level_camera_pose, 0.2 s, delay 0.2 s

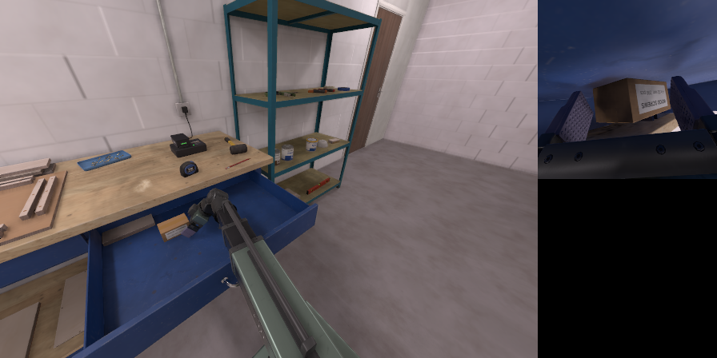R -334 561 551, -72 69 -7, 10 -1 -100, 94. Base. Camera 1336, 0 52 85, 100 0 0
R417640388428569493510499400094 B500500500

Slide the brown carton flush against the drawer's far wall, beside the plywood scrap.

R413642390434575507488498401094 B500500501
